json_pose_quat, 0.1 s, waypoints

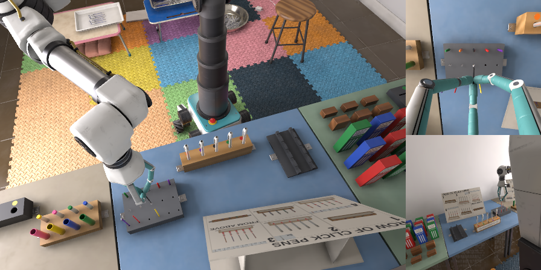R 535 -477 909, 1 0 -100, 62 79 0, 0, tips 0 -6 199, 6 4 200, -6 3 200. Camera 827 -406 1556, -50 20 -84, 43 90 -4
{"arm": {"position": [0.535, -0.477, 0.909], "rotation": [0.003, 0.327, 0.945, -0.001], "gripper": 0.000, "thumb": [0.000, -0.006, 0.199], "index": [0.006, 0.004, 0.200], "middle": [-0.006, 0.003, 0.200]}}

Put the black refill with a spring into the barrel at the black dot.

{"arm": {"position": [0.512, -0.474, 0.907], "rotation": [0.096, 0.326, 0.940, 0.018], "thumb": [0.000, -0.005, 0.199], "index": [0.003, 0.002, 0.199], "middle": [-0.003, 0.001, 0.199]}}
